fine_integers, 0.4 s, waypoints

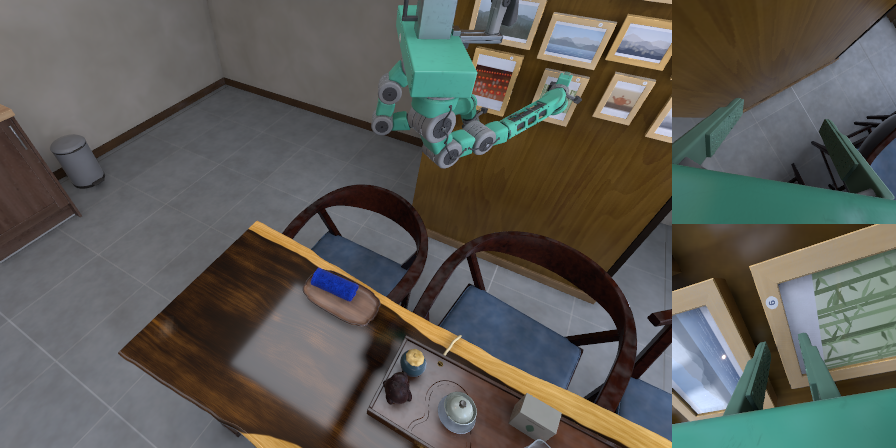R 663 272 538, 50 87 1, 0 1 -100, 37. L 363 254 231, 48 15 -86, 29 -96 0, 104. Base. Camera -270 -1358 1289, -3 69 -72, 100 4 0
66281,27173,53773,-15227,4148,-4067,3655,36336,25411,23067,-29298,-4421,-7910,10400,0,0,0

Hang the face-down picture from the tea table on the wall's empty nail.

62936,21276,52469,-15231,4164,-4075,7949,36339,25413,23073,-29289,-4421,-7918,10400,-10,1,1
